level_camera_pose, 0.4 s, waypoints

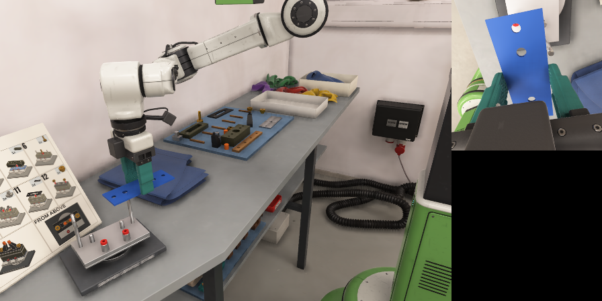R -203 369 635, 0 100 1, -69 0 72, 55. Base. Camera 1397, -1 42 91, 100 3 0
R449592409500600501431500572055 B500500500

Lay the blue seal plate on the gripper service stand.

R445594394500600500434500575046
